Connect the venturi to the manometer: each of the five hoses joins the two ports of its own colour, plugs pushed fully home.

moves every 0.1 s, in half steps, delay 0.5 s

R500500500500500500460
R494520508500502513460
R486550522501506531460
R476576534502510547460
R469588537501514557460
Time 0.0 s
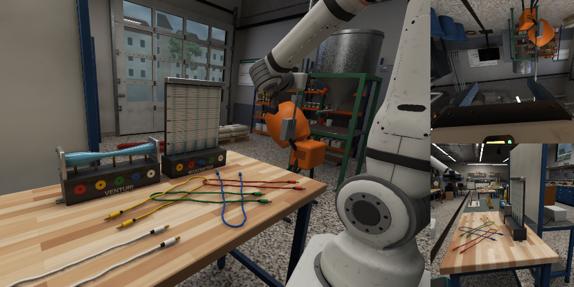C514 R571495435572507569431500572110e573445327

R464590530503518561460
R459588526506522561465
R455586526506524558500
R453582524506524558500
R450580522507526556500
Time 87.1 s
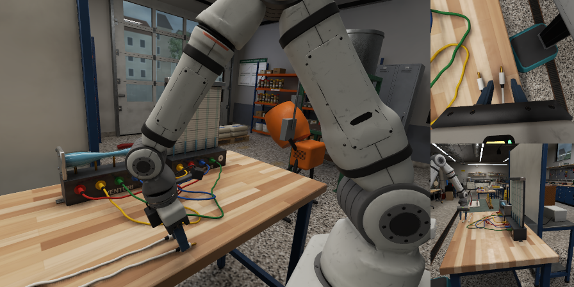C514 R482592356528594517551500414033e519460338

hold
R502504501500500500472
hold
hold
hold
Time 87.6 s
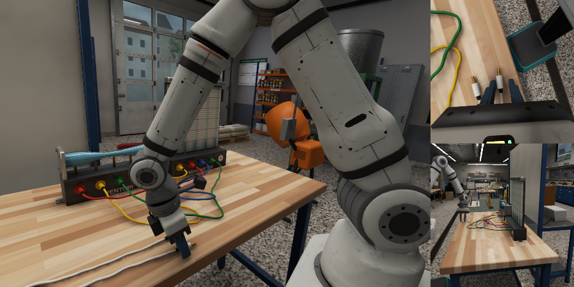C514 R484597356529594516548500412028e515462339

hold
hold
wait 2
R499472507503496500500
R496440515506488502500
R490420525509472507500
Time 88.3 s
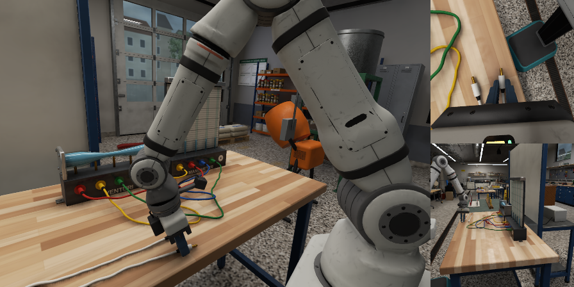C514 R484597356529595515548500412012e516462339

R483424538511456511500
R475432554510446513500
R471438566509442515500
R467444575506440515500
R462452585503440512500
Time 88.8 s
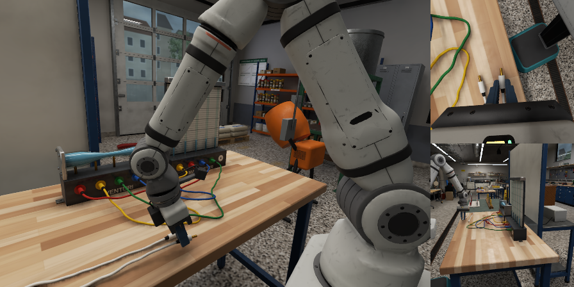C514 R483589358526595519553503415012e520459338

R459464595500440510500
R457472601499440507500
R455482604501440506500
R455492607502440501500
R454504608503440500500
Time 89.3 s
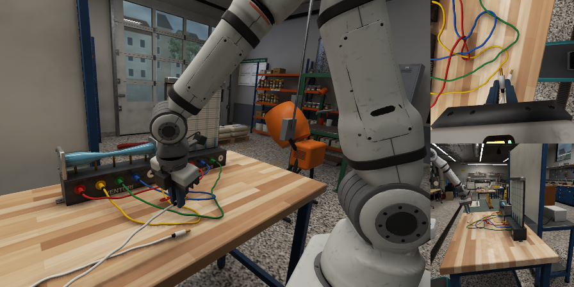C514 R476573373502595533585516450012e537451337

R454512608504438495500
R453522606508438493500
R455532600509440492500
R460542588512442491500
R465546574513446490500
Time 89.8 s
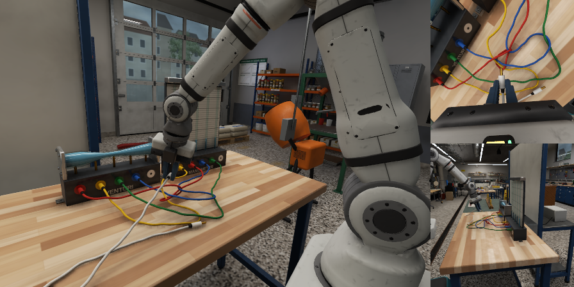C514 R466568396483594528598520493012e538452347

R471542554512456491500
R478538538509466492500
R482538529506478495500
R484538523505488496500
R489526514
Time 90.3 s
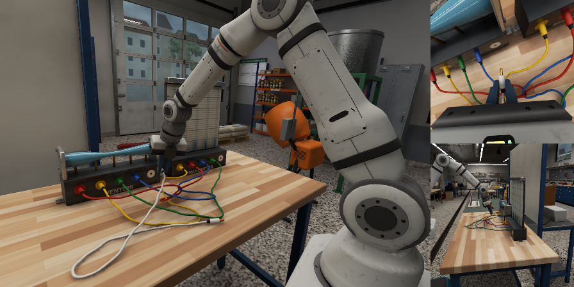C514 R454576424475594521587512548012e527462364

hold
R500500500
hold
hold
R493498509
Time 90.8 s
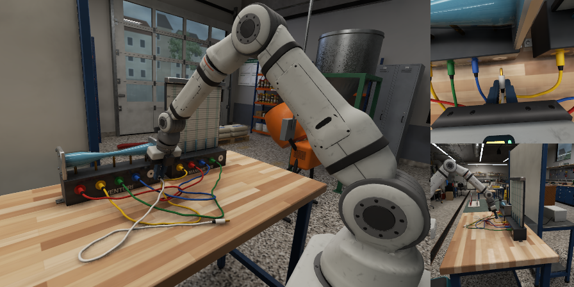C514 R448586433475595522574504567012e519471373

R484498518
R479500524
R479500524
R479498524
R478498526
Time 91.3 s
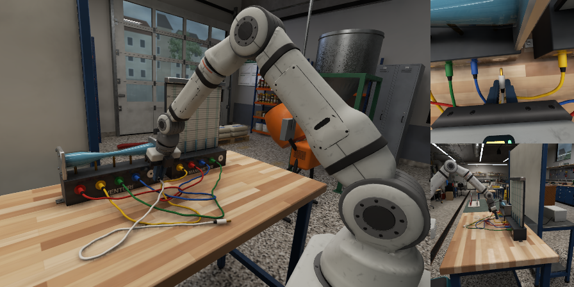C514 R448587433475594522574504567012e518472374

R474498530
R473498532
R471500534
R475500529
R490498513
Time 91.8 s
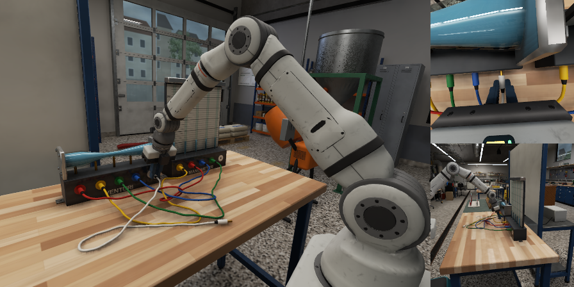C514 R444587438476595521574504567012e516476377

R500498500
R502498497
hold
hold
R500496500500500503514
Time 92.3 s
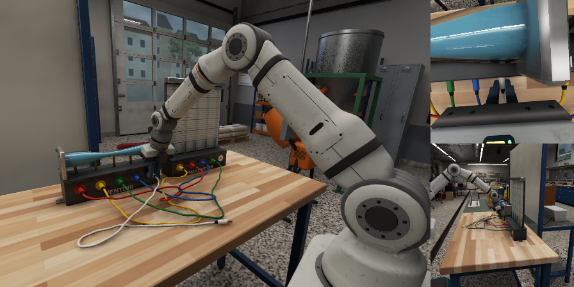C514 R442587440478596519574504567012e514480379

hold
R500496500502500501500
hold
R500500500
hold
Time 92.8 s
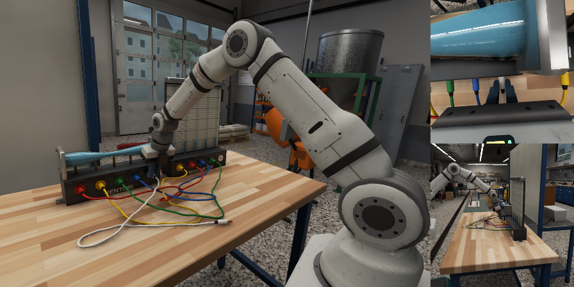C514 R442587440476595521574504567012e515478378

hold
hold
hold
hold
R516466482500502500512
R531436466499506502500
